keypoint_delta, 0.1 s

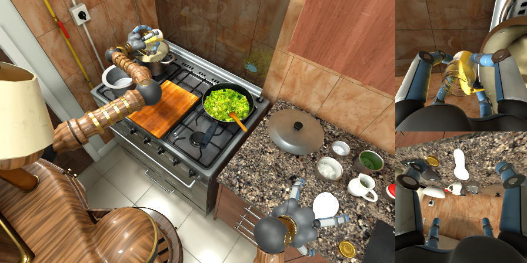R 346 810 198, 63 71 32, -5 -37 93, 195, tips 0 -110 179, 109 0 179, 0 109 179, -109 0 179. L -268 850 1225, 61 15 77, 49 70 -52, 65, tips 0 44 178, 40 0 178, -1 -40 178, -44 1 178. Camera 1946, -1 83 55, 100 1 0

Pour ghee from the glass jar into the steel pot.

R500500500t500500500i500500500m500500500r500500500 L499503500495478511506497491t500470486i456500474m501545474r547499474
